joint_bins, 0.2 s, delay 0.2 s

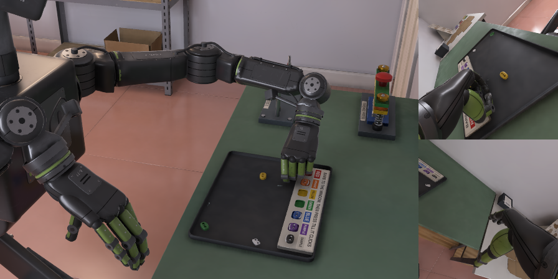R joints 114 72 -75 127 -92 95 -125, 384 -273 211, 0 0 -100, 100 0 0, 96, tips 15 -12 123, 21 106 124, 4 106 125, -13 107 122, -28 104 102. L joints 84 43 -84 53 124 -85 -86, 556 280 1, 1 -3 -100, 7 100 -3, 1, tips 17 -34 106, 18 -57 108, 7 -44 69, -10 -41 61, -22 -40 55. Torso joints 246. Base. Camera 745 -843 789, -28 81 -52, 94 33 0

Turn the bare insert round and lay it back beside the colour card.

128 128 128 128 128 128 128 255 128 128 128 128 128 128 128 128 128 128 128 128 128 128 128 128 128 128 128 128 128 128 2 128 128 128 128 128 128 128 128 128 128 128 128 128 128 128 128 128 128 128
